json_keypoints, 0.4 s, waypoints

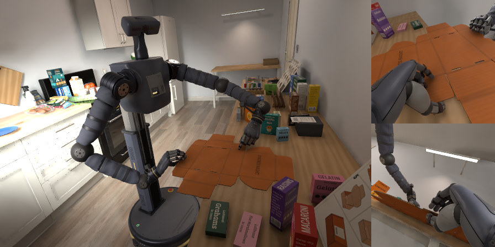R 327 -131 868, 68 72 -16, 10 12 99, 11, tips 15 36 122, 19 62 125, 4 62 124, -12 63 122, -27 62 109. L 548 86 876, -44 -12 -89, -21 98 -3, 41, tips 15 -8 124, 15 -84 126, 6 -43 74, -10 -40 66, -21 -39 60. Base. Camera 842 -834 1401, -52 77 -38, 85 52 -10
{"right": {"points": [245.3, -216.4, 886.5, 325.4, -132.4, 852.4, 328.6, -128.8, 883.2], "thumb": [15.5, 35.5, 122.3], "index": [19.2, 61.7, 124.5], "middle": [3.5, 61.8, 124.2], "ring": [-12.3, 63.3, 121.6], "little": [-27.2, 62.1, 109.4]}, "left": {"points": [600.3, 100.8, 982.8, 541.6, 115.9, 874.8, 554.2, 56.3, 876.9], "thumb": [15.4, -7.8, 124.3], "index": [15.4, -84.2, 125.6], "middle": [6.3, -43.3, 74.3], "ring": [-10.0, -40.2, 66.4], "little": [-21.3, -39.2, 59.9]}, "base": [0.0, 0.0, 0.000]}

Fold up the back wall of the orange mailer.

{"right": {"points": [267.2, -205.5, 943.6, 352.1, -126.7, 901.7, 356.0, -121.2, 956.8], "thumb": [15.0, 17.6, 124.4], "index": [21.0, 72.5, 125.6], "middle": [3.5, 72.9, 125.2], "ring": [-12.4, 73.4, 121.6], "little": [-27.2, 75.3, 109.4]}, "left": {"points": [600.5, 101.0, 971.0, 541.0, 118.2, 863.6, 554.1, 57.4, 864.7], "thumb": [12.6, -8.6, 124.3], "index": [11.4, -88.8, 125.1], "middle": [6.2, -43.4, 73.9], "ring": [-10.0, -40.4, 66.4], "little": [-21.0, -39.1, 60.4]}}
